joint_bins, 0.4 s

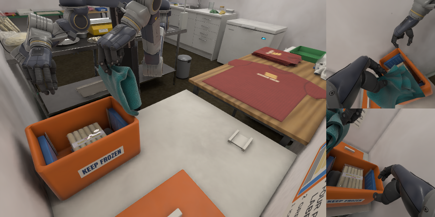R joints 54 64 -63 114 44 -77 31, 540 -194 283, 29 6 -95, 94 19 30, 45, tips 15 17 125, 23 77 125, 6 77 125, -10 40 66, -21 39 60. L joints -9 67 -1 83 31 -110 -21, 557 20 362, 9 -11 -99, -61 78 -14, 9, tips 18 -29 125, 29 -52 126, 9 -54 127, -10 -43 56, -22 -42 51. Torso joints 597. Base. Camera 1057 129 597, -78 10 -62, 10 99 5

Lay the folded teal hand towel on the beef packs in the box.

128 128 128 128 128 128 128 119 128 128 128 128 128 128 128 128 128 128 128 128 128 128 128 128 128 129 128 130 129 127 0 128 126 127 128 128 128 128 129 127 128 128 128 128 128 128 128 132 124 120
